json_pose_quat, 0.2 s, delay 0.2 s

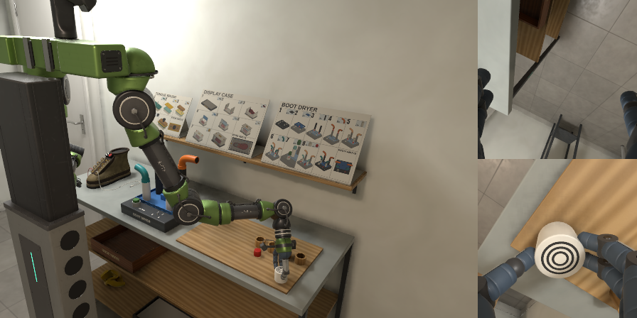R 396 -601 857, 4 1 -100, 74 67 4, 39, tips 0 -27 143, 12 28 146, -12 29 146. L 230 476 928, 21 38 -90, -94 -18 -29, 126, tips 0 75 145, 12 -74 147, -12 -74 147. Base. Camera -609 -1021 1700, 80 50 -35, 54 -84 4
{"right": {"position": [0.396, -0.601, 0.857], "rotation": [0.018, 0.406, 0.913, 0.015], "gripper": 0.039, "thumb": [0.000, -0.027, 0.143], "index": [0.012, 0.028, 0.146], "middle": [-0.012, 0.029, 0.146]}, "left": {"position": [0.230, 0.476, 0.928], "rotation": [0.221, -0.768, 0.600, 0.037], "gripper": 0.126, "thumb": [0.000, 0.075, 0.145], "index": [0.012, -0.074, 0.147], "middle": [-0.012, -0.074, 0.147]}, "base": [0.000, 0.000, 0.000]}

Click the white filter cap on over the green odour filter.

{"right": {"position": [0.397, -0.499, 0.903], "rotation": [0.097, 0.322, 0.942, -0.001], "gripper": 0.024, "thumb": [0.000, 0.010, 0.126], "index": [0.012, -0.005, 0.133], "middle": [-0.012, -0.005, 0.133]}, "left": {"position": [0.230, 0.477, 0.927], "rotation": [0.220, -0.768, 0.600, 0.037]}}
